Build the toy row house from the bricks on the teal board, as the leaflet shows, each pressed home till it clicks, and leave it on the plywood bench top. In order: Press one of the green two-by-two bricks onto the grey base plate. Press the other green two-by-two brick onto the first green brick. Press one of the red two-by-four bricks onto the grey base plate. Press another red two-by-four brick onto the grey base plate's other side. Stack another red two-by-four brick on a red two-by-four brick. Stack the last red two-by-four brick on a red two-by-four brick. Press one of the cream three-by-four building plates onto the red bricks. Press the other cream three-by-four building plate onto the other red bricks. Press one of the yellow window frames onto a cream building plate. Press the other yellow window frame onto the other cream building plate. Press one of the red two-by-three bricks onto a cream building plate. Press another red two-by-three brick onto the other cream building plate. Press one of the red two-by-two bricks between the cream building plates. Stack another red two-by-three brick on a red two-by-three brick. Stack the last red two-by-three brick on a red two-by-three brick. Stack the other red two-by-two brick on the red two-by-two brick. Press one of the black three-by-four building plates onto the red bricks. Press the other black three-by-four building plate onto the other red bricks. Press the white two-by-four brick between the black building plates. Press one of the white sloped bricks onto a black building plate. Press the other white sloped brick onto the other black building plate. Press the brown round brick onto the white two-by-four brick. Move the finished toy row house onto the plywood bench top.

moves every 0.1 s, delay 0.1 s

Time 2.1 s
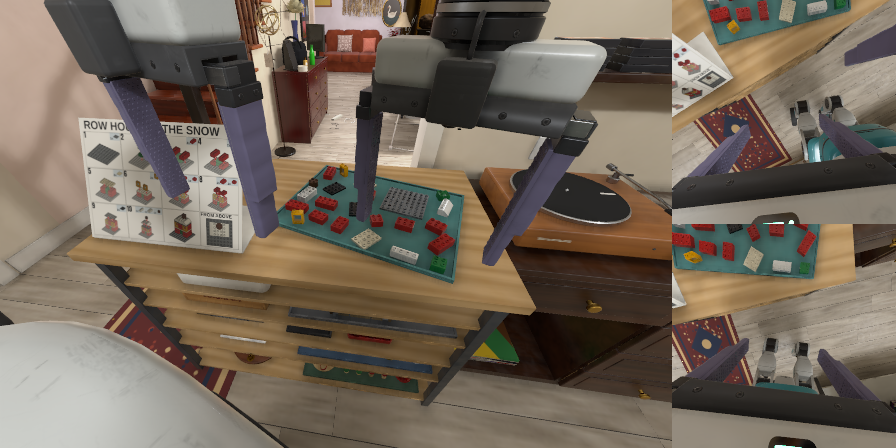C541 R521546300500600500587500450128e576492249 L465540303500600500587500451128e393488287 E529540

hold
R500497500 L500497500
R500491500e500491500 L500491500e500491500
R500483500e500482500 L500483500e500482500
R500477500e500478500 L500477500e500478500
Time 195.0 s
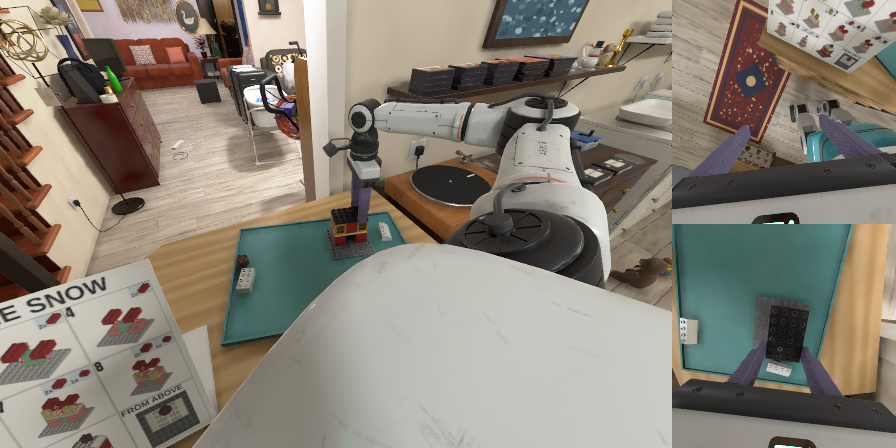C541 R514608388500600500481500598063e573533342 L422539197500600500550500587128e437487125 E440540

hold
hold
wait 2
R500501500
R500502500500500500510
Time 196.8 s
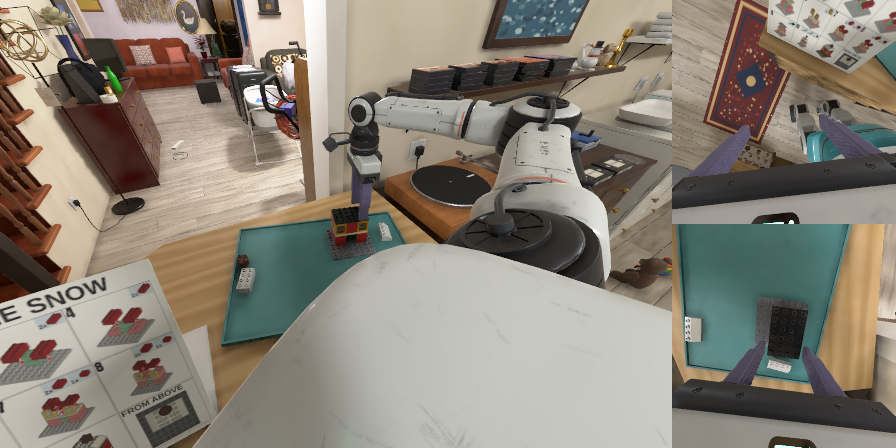C541 R514604388500600500481500598069e574532342 L422539197500600500550500587128e437487125 E440540

hold
hold
hold
hold
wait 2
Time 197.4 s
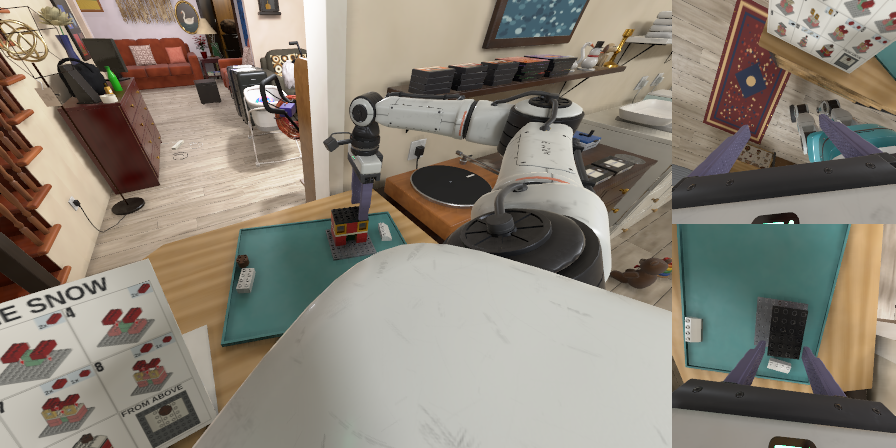C541 R514604388500600500480500598048e574532342 L422539197500600500550500587128e437487125 E440540

hold
hold
R500502500
R500504500
R500507500
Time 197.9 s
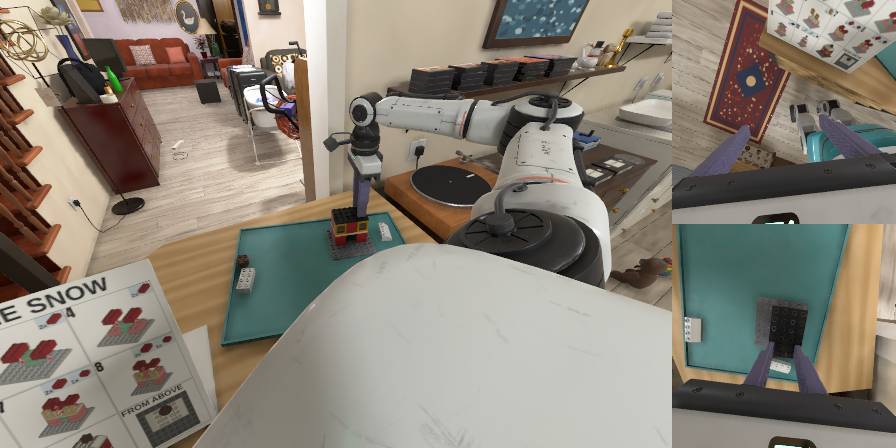C541 R514605388500600500481500598037e574532342 L422539197500600500550500587128e437487125 E440540

R500511500
R500516500
R500521500
R500523500
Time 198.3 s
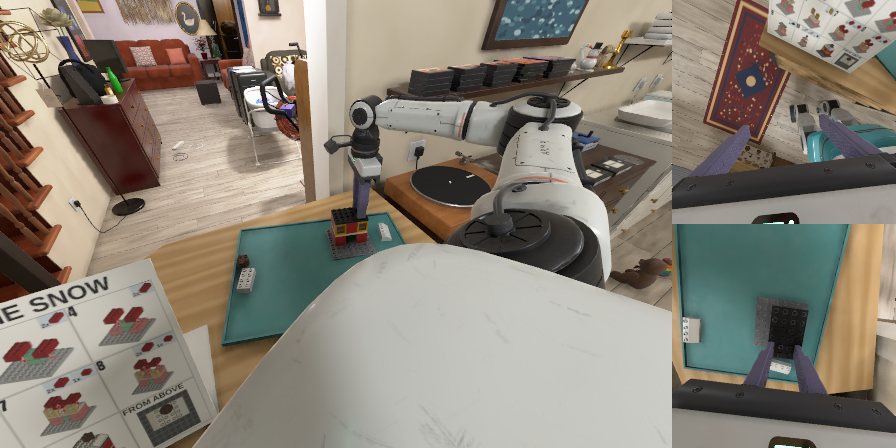C541 R514606389499600500481500598037e573533343 L422540197500600500550500587128e436488126 E440540

hold
hold
hold
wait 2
R500515500
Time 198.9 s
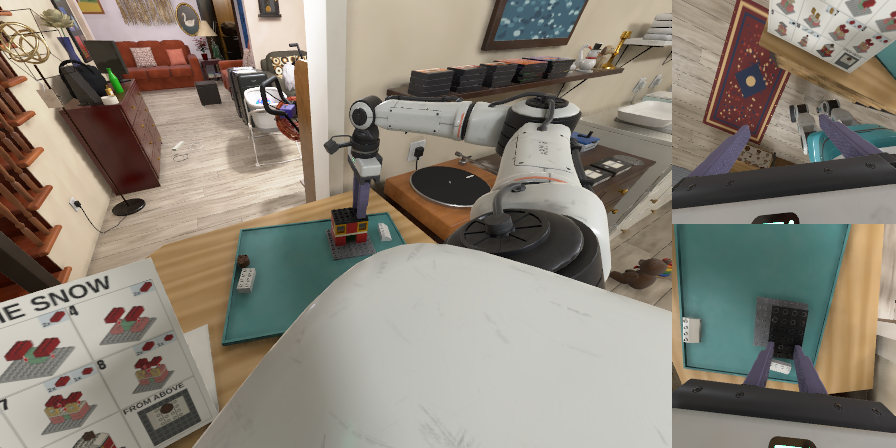C541 R514606390499600500481500598037e573533344 L422540197500600501550500587128e436488126 E440540

R500508500
R500502500
R499498499500500500535
R494494497
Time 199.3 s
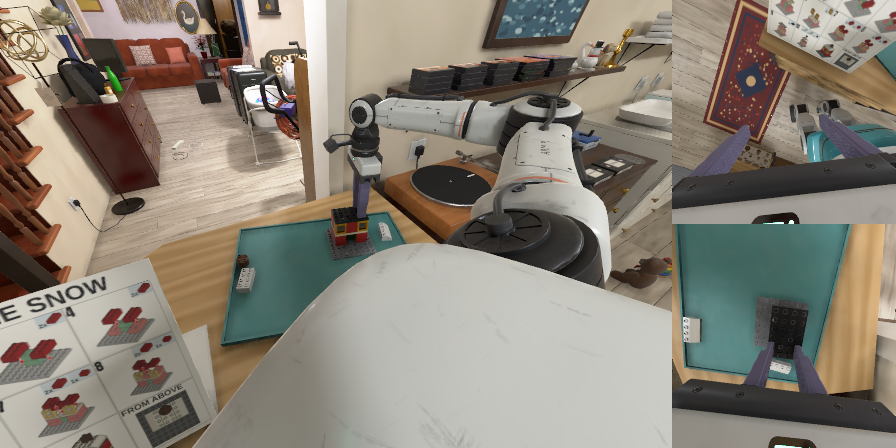C541 R514605388500600500481500598037e574532342 L422539197500600500550500587128e437487125 E440540

R486492492
R471496483500501500500
R456500475500502500500
R449502471500502500500
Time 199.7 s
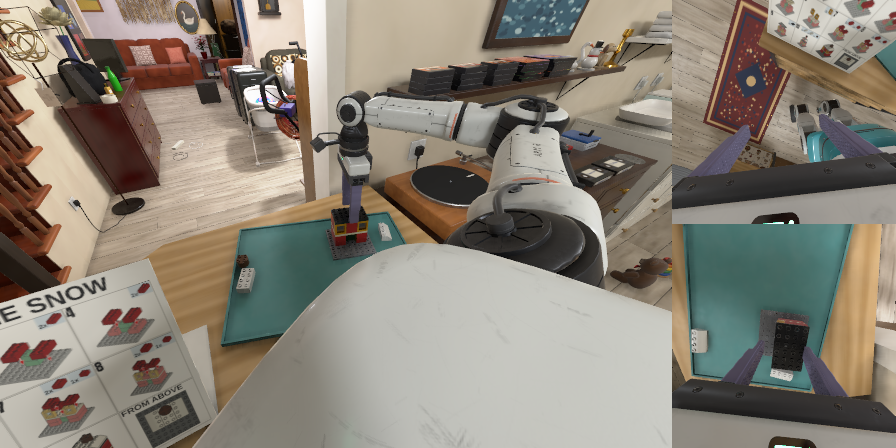C541 R502603381500600500482500598072e568536346 L422539197500600500550500587128e436487125 E440540

R447504470500503500500
R447508470500503500500e462517515
R447512470500503500500e460516512
R447514470500503500500e456515510
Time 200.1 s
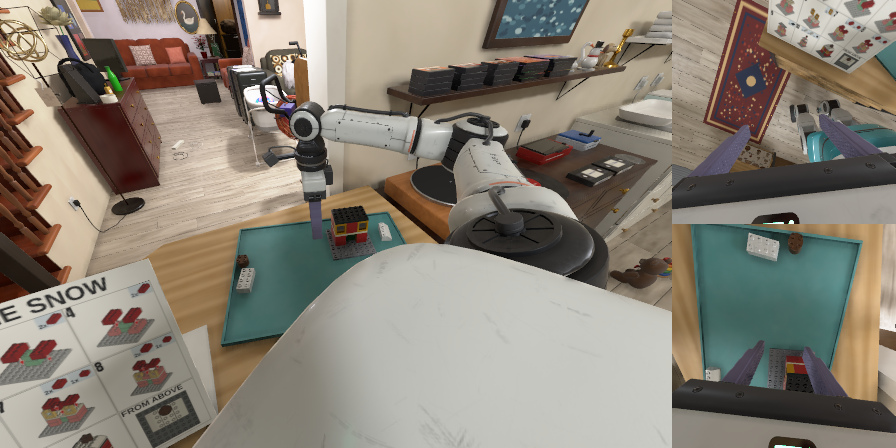C541 R479606368500600501487500599072e552544352 L422539197500600500550500587128e437487125 E440540

R449518470499503500500e456519506
R449518471500503501500e453518503
R449519470500503501500
R450517471500503501500
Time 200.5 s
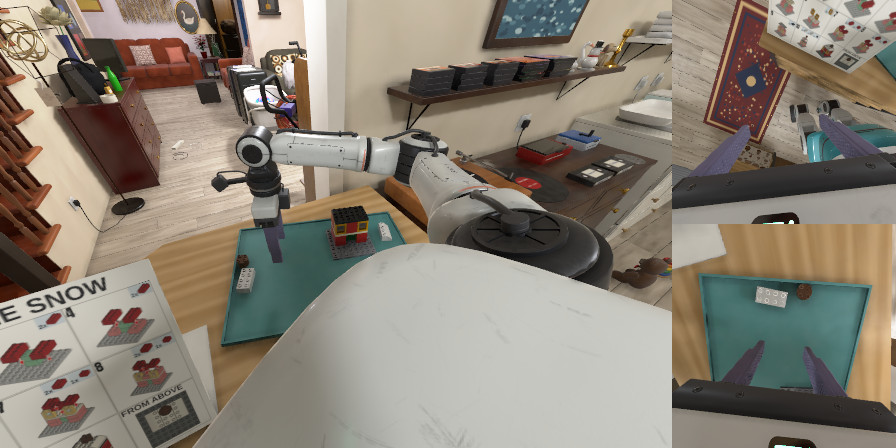C541 R456614355500600500491500600072e531551354 L422539197500600500550500587128e437487125 E440540

R454516473500503500500
R466513481
R479509488500501501500
R491507495
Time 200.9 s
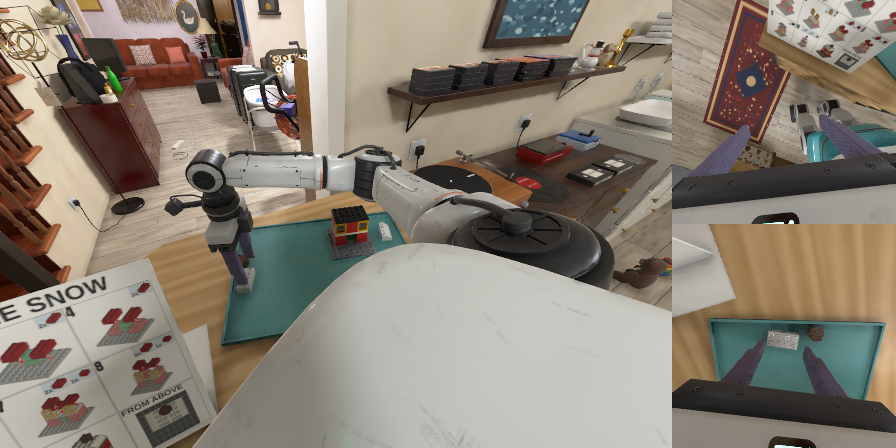C541 R441620346501600500495500600072e515556351 L422539197500600500550500587128e437487125 E440540

R498506499
R500503500
hold
hold
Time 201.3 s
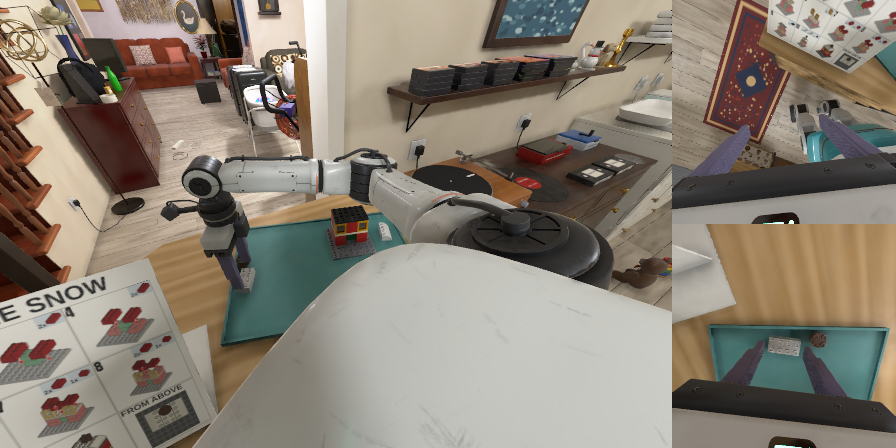C541 R440621346500600500495500600072e515557350 L422539197500600500550500587128e437487125 E440540

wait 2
R501504500
R501508501
R501513501
R500516500
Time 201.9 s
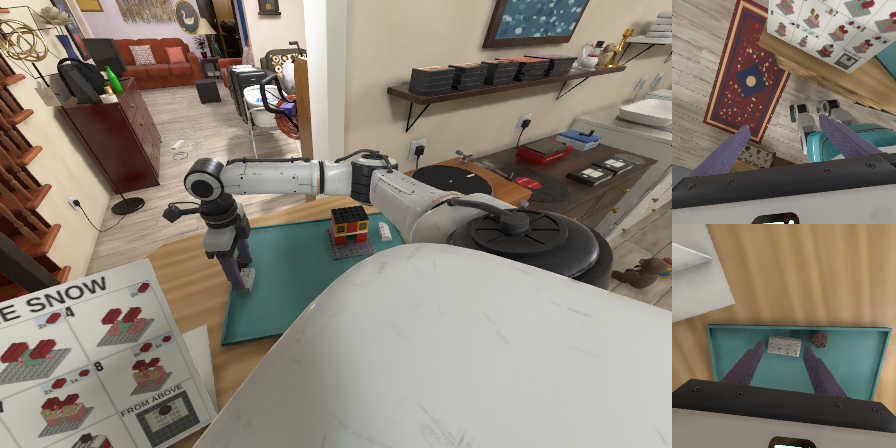C541 R440623346500600500495500600072e515558350 L422539197500600500550500587128e437487125 E440540

R500513500
R500507500
R500503500
R500501500
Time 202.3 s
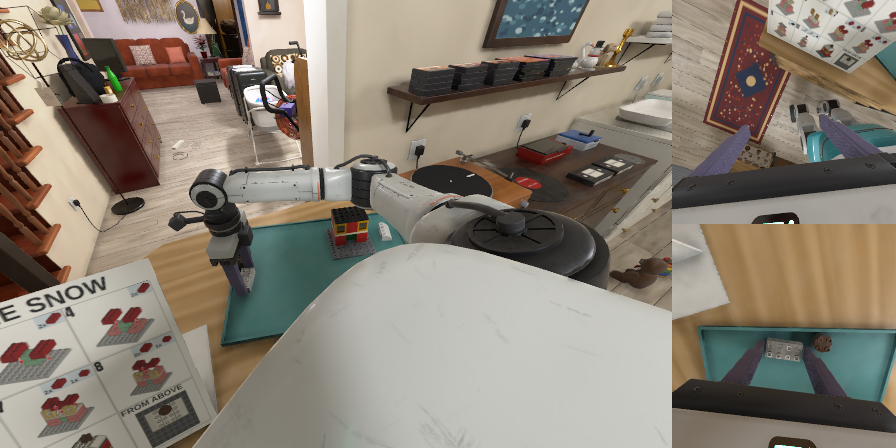C541 R440628346500600500495500600072e515560350 L422539197500600500550500587128e437487125 E440540

hold
R500500500500500500480
hold
hold
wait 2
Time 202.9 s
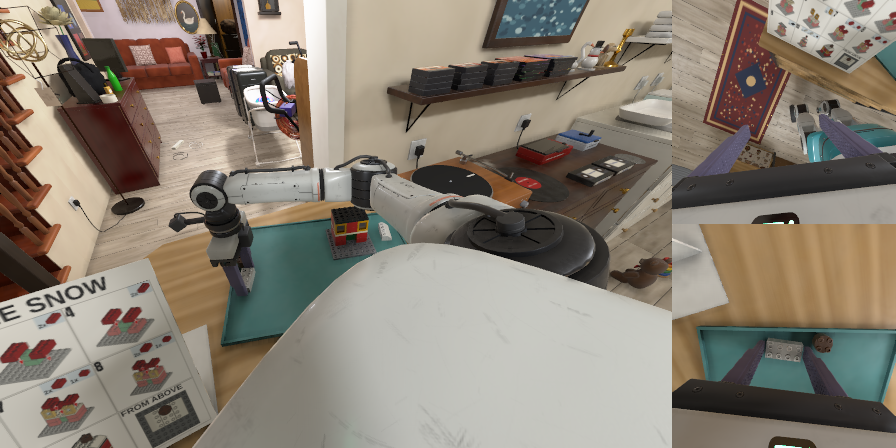C541 R440628346500600500495500600063e515560350 L422539197500600500550500587128e437487125 E440540

hold
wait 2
R502492501
R506483504
R518478511500499500500
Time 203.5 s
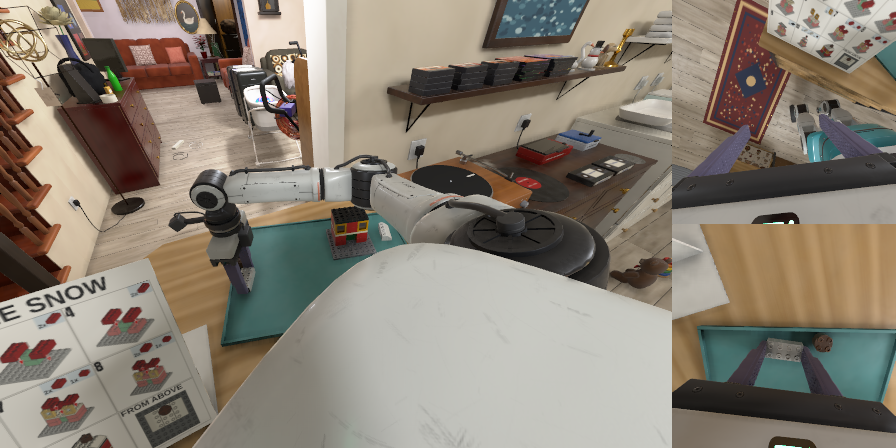C541 R441626347500600500495500600062e517558350 L422539197500600500550500587128e437487125 E440540

R532478519500498500500
R542478526500498500500
R547478529500498500500
R549478529499497500500e547480502
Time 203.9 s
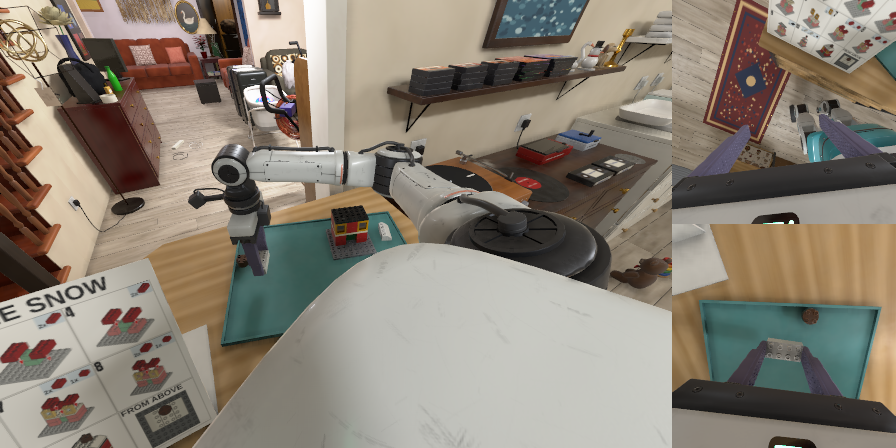C541 R456616356499600501492499600062e534552353 L422539197500600500550500587128e437487125 E440540

R549479529499496499500e544478499
R549479530500496499500
R549479530500496499500
R550482531500497499500
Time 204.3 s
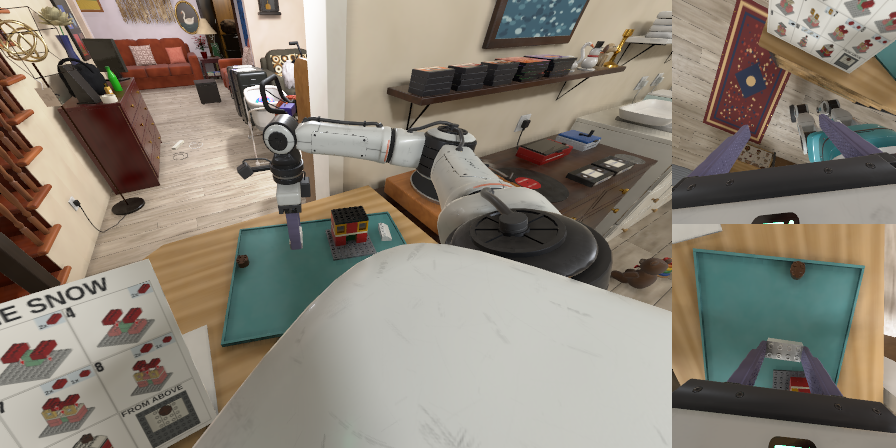C541 R477607369499600500486500599062e553543351 L422540197500600500550500587128e436487125 E440540

R551486531500497499500
R550491531500497500500
R546496529500498500500
R535500521500498499500
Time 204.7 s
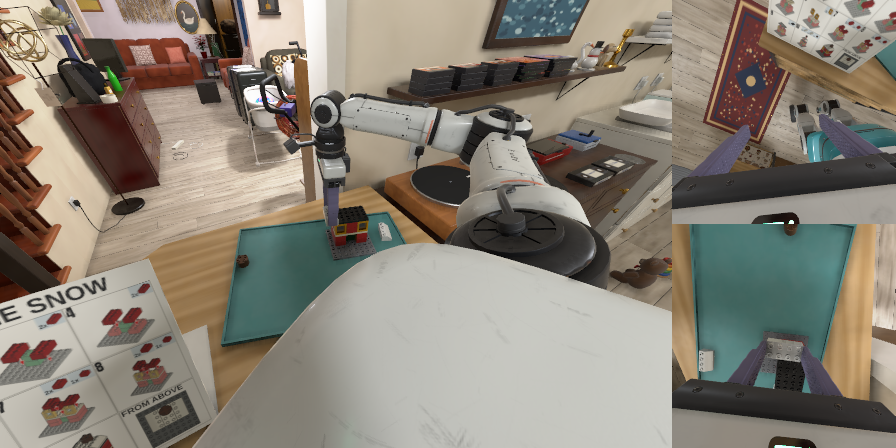C541 R500601382499600499482500598062e567537346 L422539197500600500550500587128e436487125 E440540

R521501513
R510503506
R503503502
R500502500
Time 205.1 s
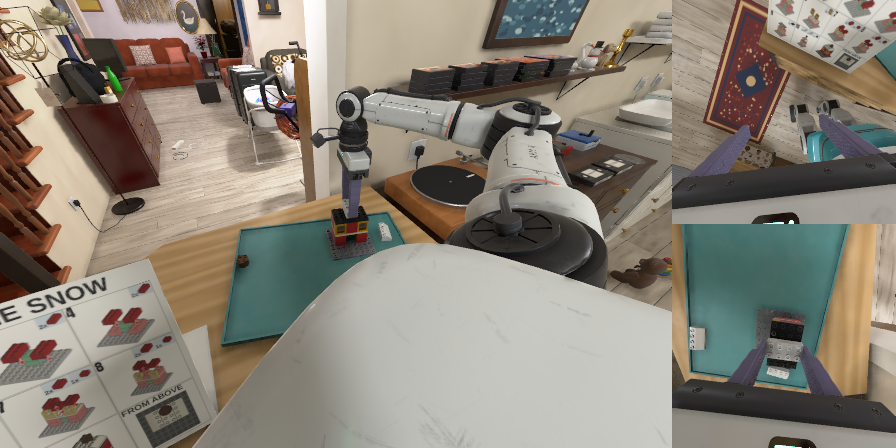C541 R508602387500600499480501598062e570535345 L422539197500600500550500587128e437487125 E440540

R499502499
hold
R500500500
hold
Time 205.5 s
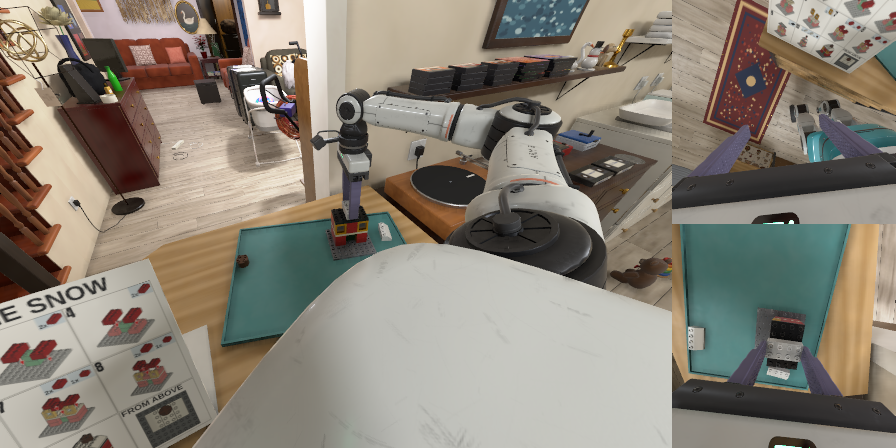C541 R508603387500600500480500598062e570535345 L422539197500600500550500587128e436487125 E440540

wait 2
R500500501
R500501502500499500500
R499502501
R499502500
R500503500
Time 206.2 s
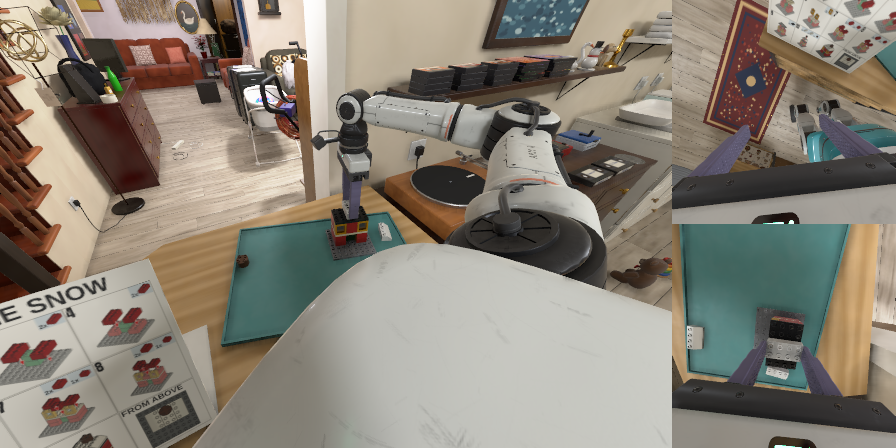C541 R508603387500600500479500598062e569536345 L422539197500600500550500587128e437487125 E440540

R501504500
R501507500
R501511500
R501514500
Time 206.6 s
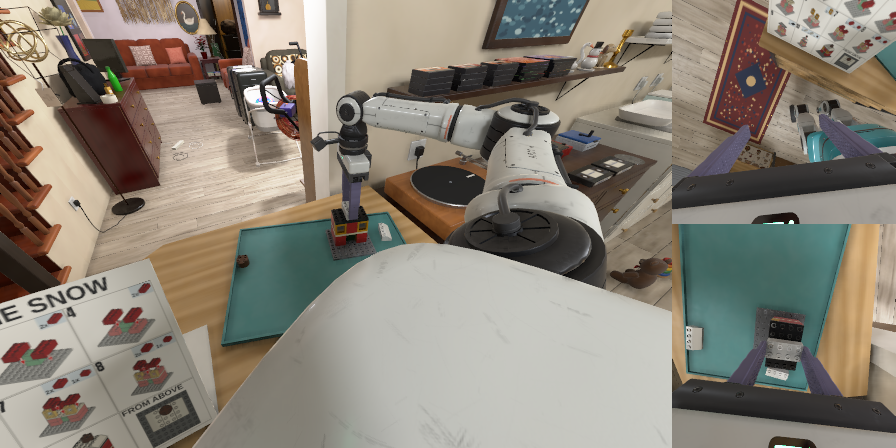C541 R508604388500600499480501598062e569536346 L422540197500600500550500587128e436487125 E440540

R501517500
hold
R501517500502500500500
R501517500501500500500
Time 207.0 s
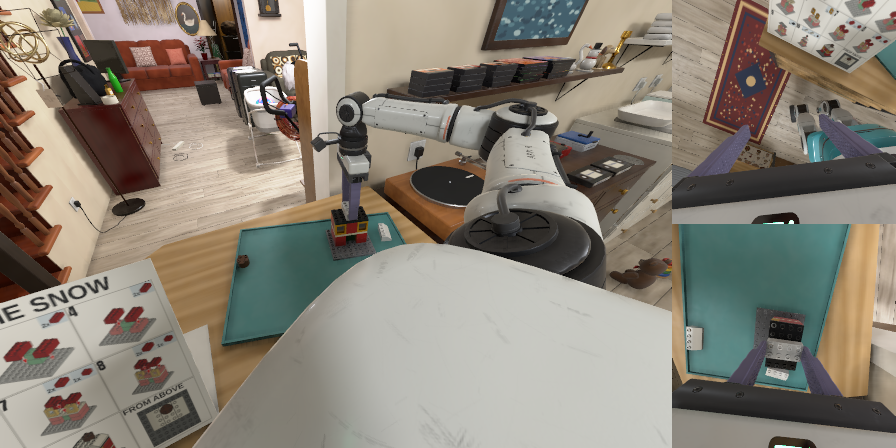C541 R508604388500600500480500598062e569536346 L422540197500600500550500587128e436488125 E440540

R501516500
R501511500
R501505500
R501502500
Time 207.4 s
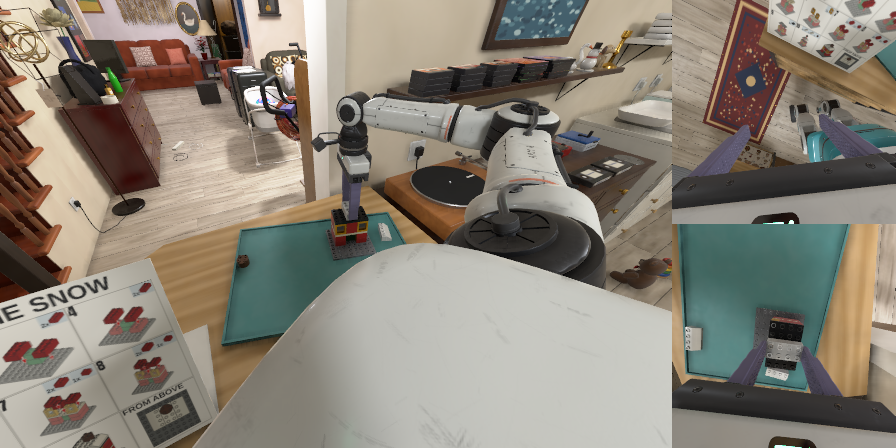C541 R508604388500600500480500598062e570535345 L422540197500600500550500587128e436488125 E440540

R501500500
hold
R500499500
hold
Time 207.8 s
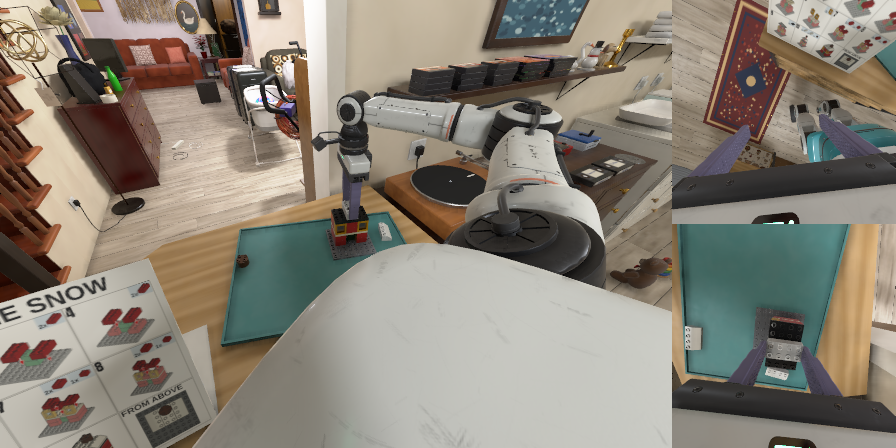C541 R508603387500600500480500598062e570535345 L422539197500600500550500587128e437487125 E440540

hold
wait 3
R500499499499500499500
hold
hold
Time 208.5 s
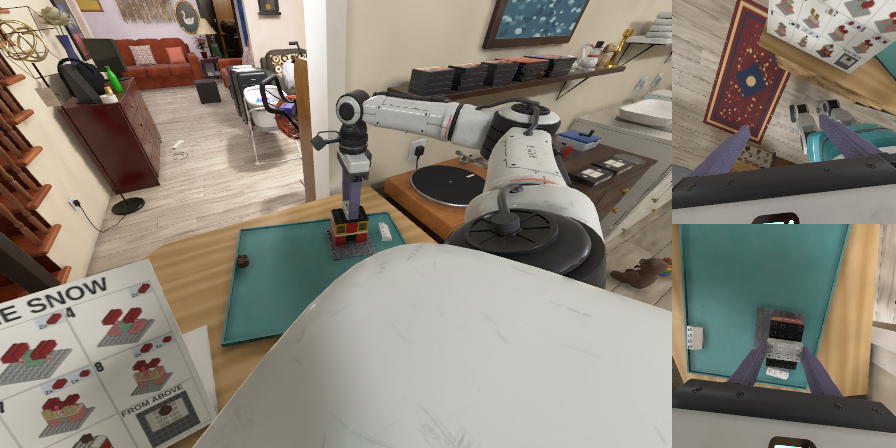C541 R508603387501600499480501598062e569536345 L422539197500600500550500587128e437487125 E440540

R500501500
R500503500
R500504500
R500507500
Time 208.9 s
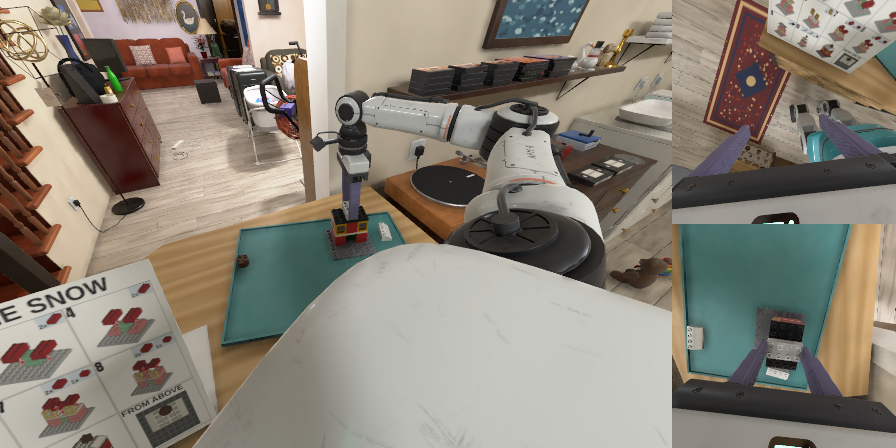C541 R508604387501600499480501598062e569536345 L422539197500600500550500587128e437487125 E440540

R500510500
R500513500
R500515500498499499500
R500514500499499499500
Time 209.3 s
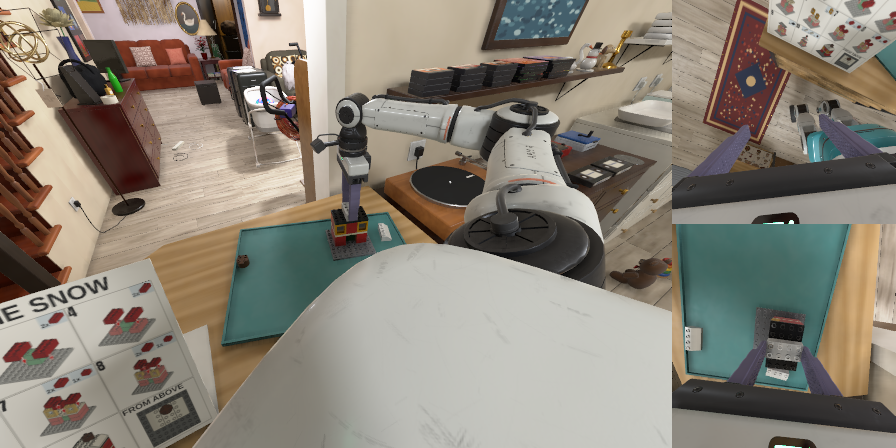C541 R508605388501600500480500598062e569536346 L422540197500600500550500587128e436488125 E440540

R500513499501500500500
R500513500500500500500
R500512500499500499500
R500506500
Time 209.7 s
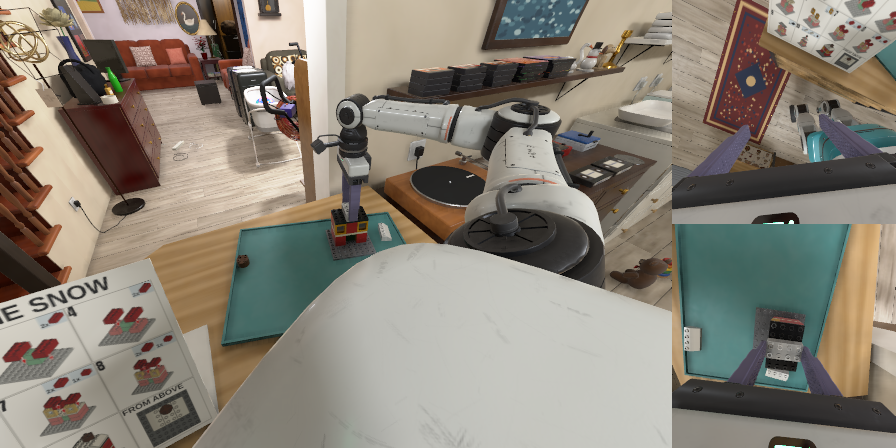C541 R508605388500600501480499598062e569536346 L422540197500600500550500587128e436488125 E440540

R500501500
R500498500
R500496500
R500496500
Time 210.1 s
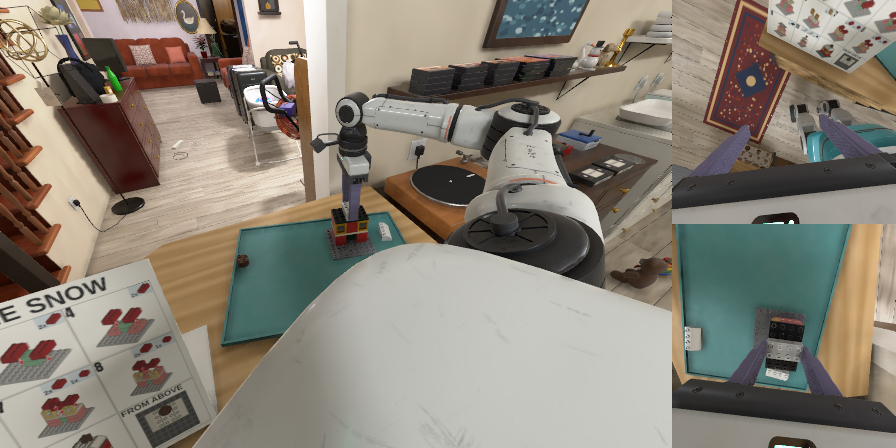C541 R508604387501600500480500598062e569536345 L422539197500600500550500587128e437487125 E440540

R500497500
hold
hold
hold
R500502500
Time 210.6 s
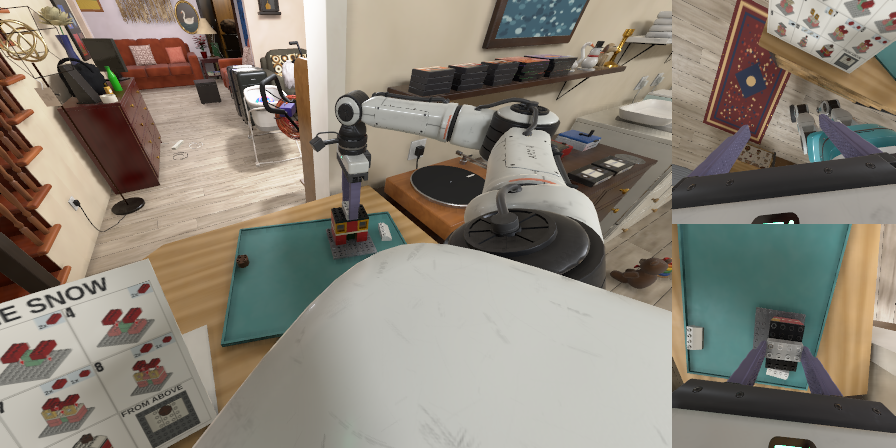C541 R508604387501600500480500598062e569536345 L422539197500600500550500587128e437487125 E440540

R500504500500500500510
R500503500500500500506
hold
hold
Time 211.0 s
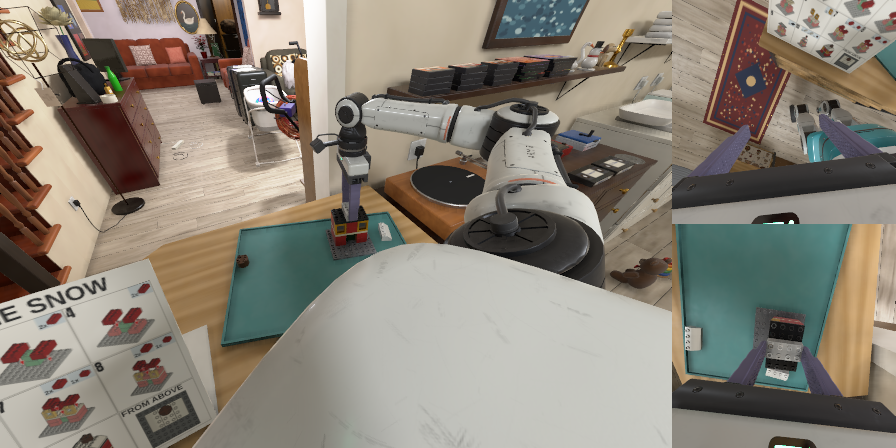C541 R508605387501600500480500598072e569536345 L422539197500600500550500587128e437487125 E440540

hold
hold
R500498500
R500492500
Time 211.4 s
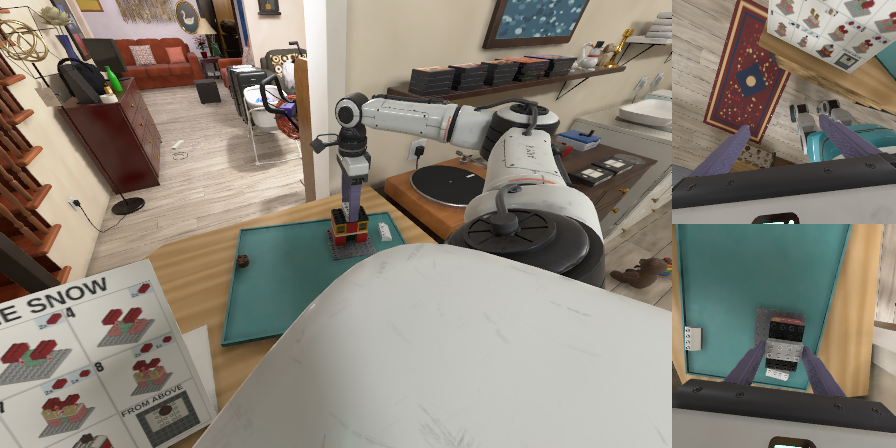C541 R508604387501600500480500598068e569536345 L422539197500600500550500587128e436487125 E440540

R501485500
R506478501
R514477502500500500503
R528492505500502500500
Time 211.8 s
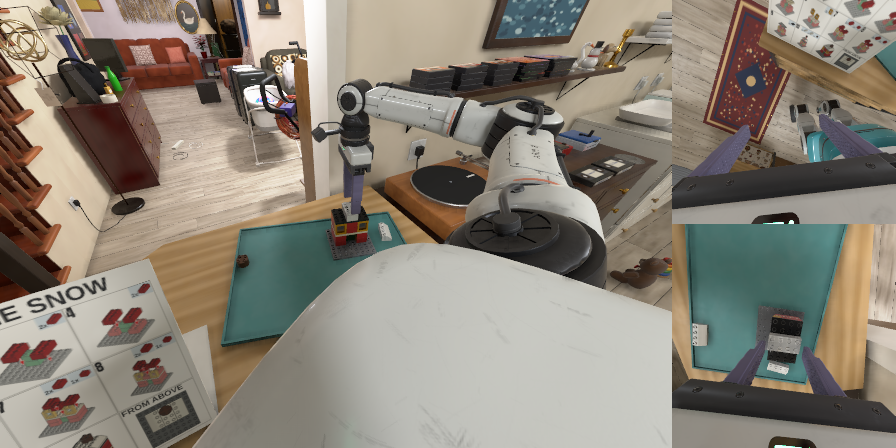C541 R512595388501600500480500598068e571534344 L422539197500600500550500587128e437487125 E440540

R542510508500504500500e524489484
R547524509500506501500
R544532508500507501500
R534540506500507500500
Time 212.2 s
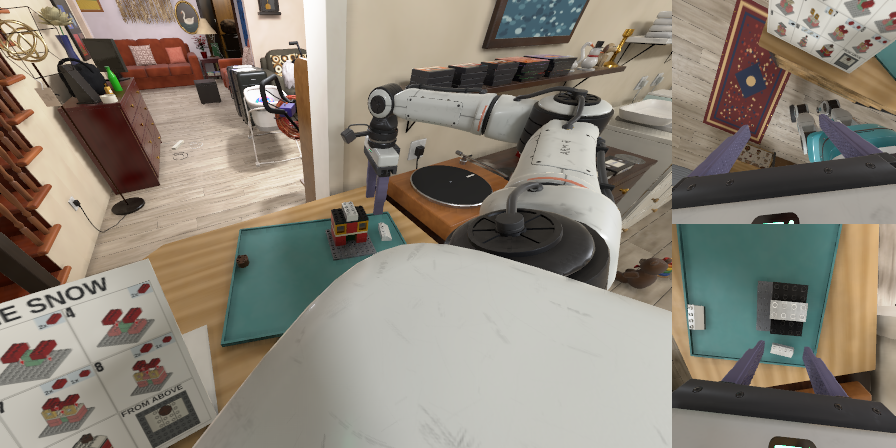C541 R529605391500600500488500599071e581529337 L422539197500600500550500587128e436487125 E440540

R522543504500506500500
R512535503500505500500
R506522502
R503512500
